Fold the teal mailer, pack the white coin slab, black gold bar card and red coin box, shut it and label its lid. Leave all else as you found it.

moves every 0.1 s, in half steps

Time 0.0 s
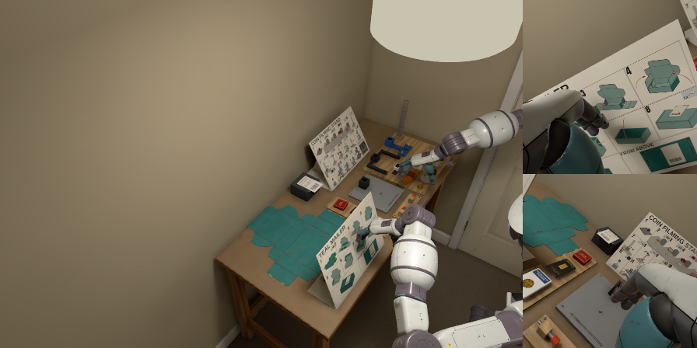C541 R652824594500600500410500543119t521486652i530630654m506630655e788746600 L587820496500600500591500458119t522514652i530370654m506370654e584792375

hold
hold
L500496500e499506503
R500502500 L500492500e498514510
L500488500e498514510
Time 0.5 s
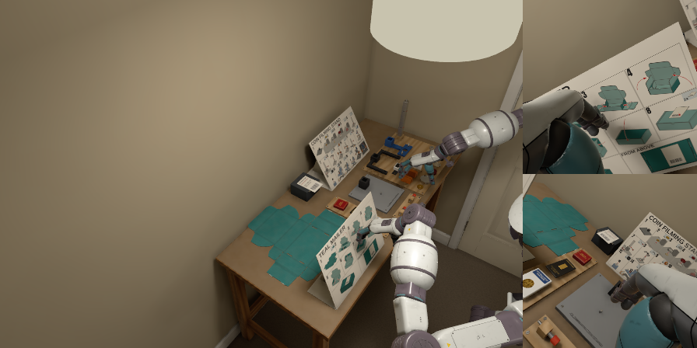C541 R652824594500600500410500543119t521486652i530630654m506630655e788746600 L587819496500600500591500457119t522514652i530370654m506370654e584794376

L500488500e498514510
Re495488504 L500482500e499506507
Re496486506 L502480499e499502509
Re496484506 L500476500e500496506
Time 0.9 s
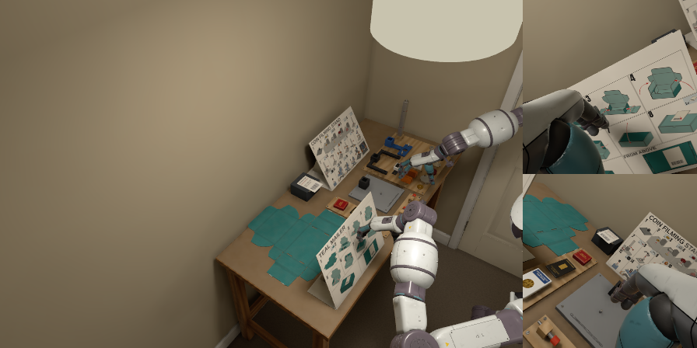C541 R652824594500600500410500543119t521486652i530630654m506630655e788744601 L587815496500600500591500457119t522514652i530370654m506370654e584795377

Re494484507 L500474500e501494508
Re495484509 L500472500e501490508
Re493482509 L500468500e503486507
Re493482509 L500466500e503484507
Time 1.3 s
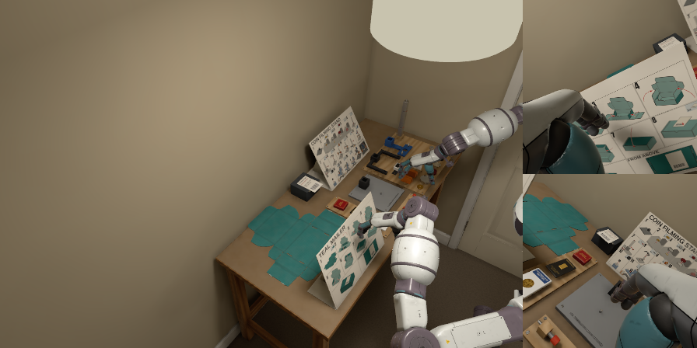C541 R652824594500600500410500543119t521486652i530630654m506630655e787740602 L587809496500600500591500457119t522514652i530370654m506370654e584793379

R500502500e491480510 L500464500e503482507
Re492480512 L500462500e503480507
Re492480512 L500460500e505476507
Re490480513 L500458500e504474505
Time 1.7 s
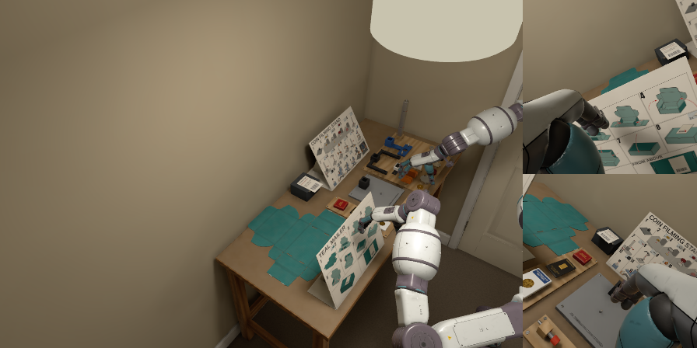C541 R652824594500600500410500543119t521486652i530630654m506630655e785736605 L587801496501600500591499458119t522514652i530370654m506370654e585789380

Re490482513 L500456500e505472507
Re491482515 L500456500e505472507
Re490482513 L500456500e505472507
Re490482513 L500454500e504468505
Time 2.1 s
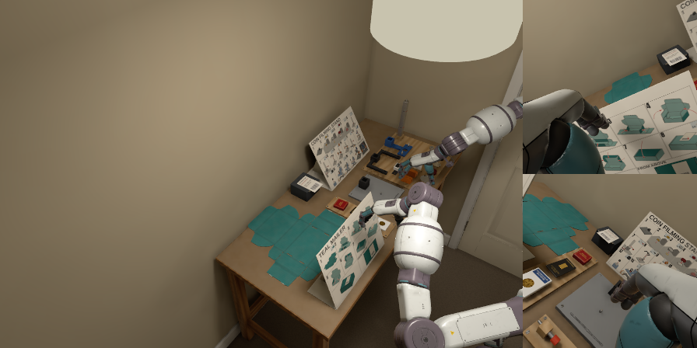C541 R652824594500600500410500543119t521486652i530630654m506630655e783732607 L587792496500600500591500458119t522514652i530370654m506370654e585783381

Re490484513 L500456500e506468504
Re490482513 L500456500e506466504
Re490480513 L500454500501500502500e508466503
Re489480511 L500456500e508468503
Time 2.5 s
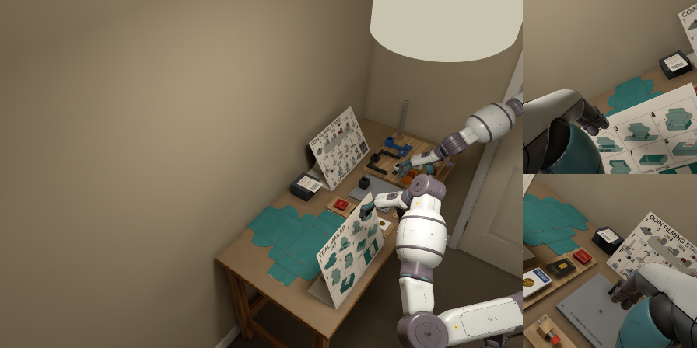C541 R652824594500600500410500543119t521486652i530630654m506630655e781728610 L587783496500600500591500458119t522514652i530370654m506370654e587777382

Re489480511 L500458500e508468503
Re489480509 L500462500e508470503
Re490478506 L500460500e510468502
Re488476507 L500462500e510470502
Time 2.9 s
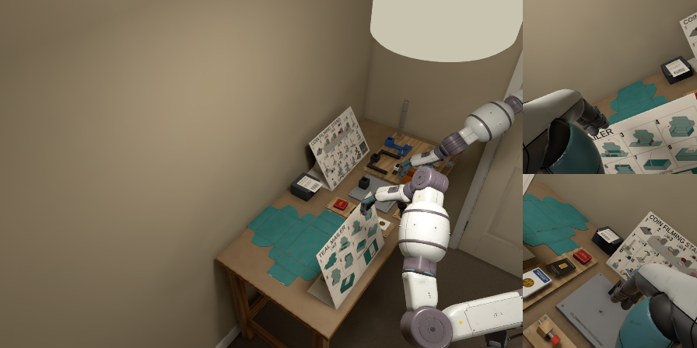C541 R652825594500600500410500543119t521486652i530630654m506630655e778724611 L587775496500600500590500457119t522514652i530370654m506370654e588770383

R500498500e489476505 L500464500e510472502
Re489476505 L500466500e510474502
Re488478503 L502474499e510480502
Re490478502 L500474500e510480502
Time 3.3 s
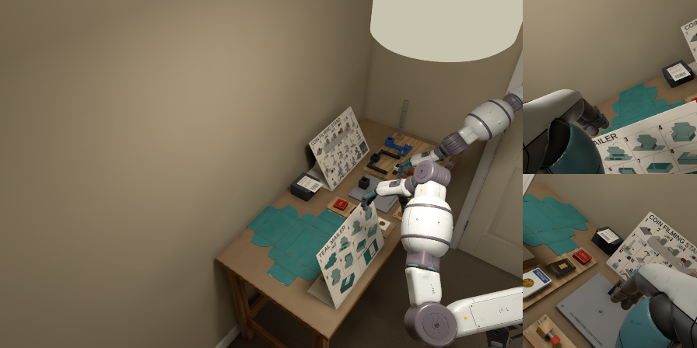C541 R652825594500600500410500543119t521486652i530630654m506630655e776719612 L587769496500600500590500457119t522514652i530370654m506370654e590765383

R500498500e490480502 L500480500e510486502
Re492482501 L500482500e508490503
R500496500e494484500 L500482500500500500500e508492503
Re496488500 L500488500e507498506
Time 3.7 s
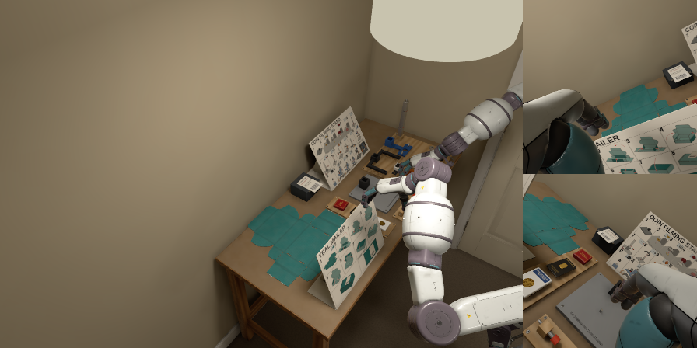C541 R652824594500600500410500543119t521486652i530630654m506630655e774715613 L587765495500600500591500457119t522514652i530370654m506370654e592763384

Le505502507
R500498500 L500498500499500498500
L498500501
Le502506506
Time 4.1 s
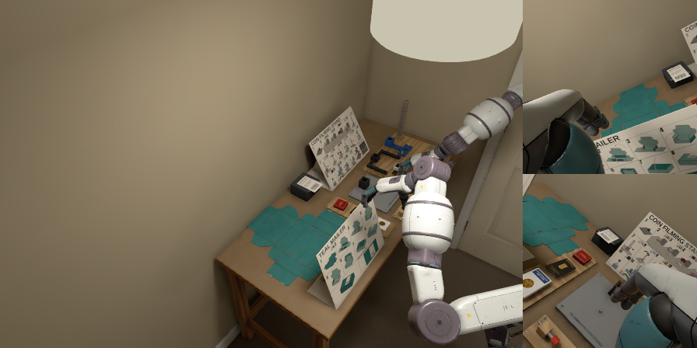C541 R652824594500600500410500543119t521486652i530630654m506630655e773714612 L587765496501600500590499457119t522514652i530370654m506370654e593764385

hold
hold
hold
hold
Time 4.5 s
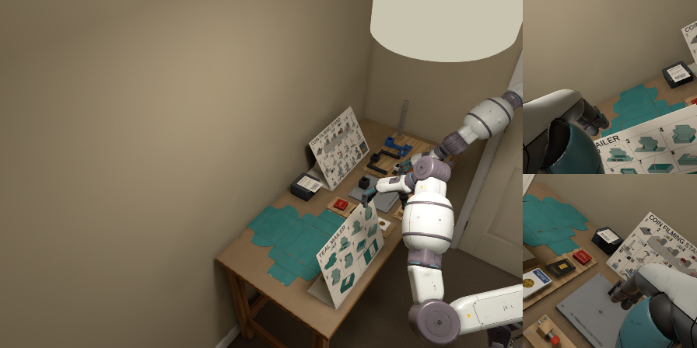C541 R652824594500600500410500543119t521486652i530630654m506630655e773713613 L587765496501600500591499457119t522514652i530370654m506370654e593765385

B501501499
B503504497
B505509494
B509514490
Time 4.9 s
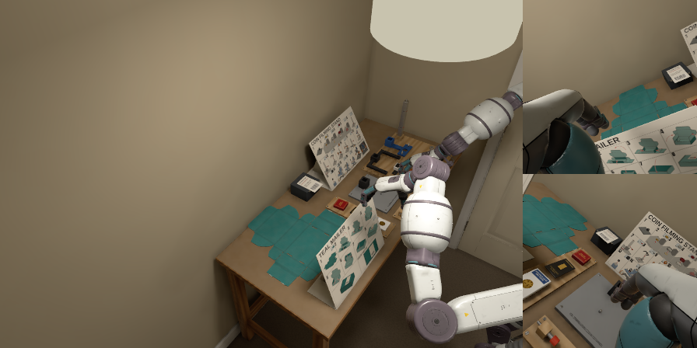C541 R652824594500600500410500544119t521486652i530630654m506630655e773713611 L586764496500600500590499456119t522514652i530370654m506370654e591765385

B512519486
B515523483
B518527480
B520531477
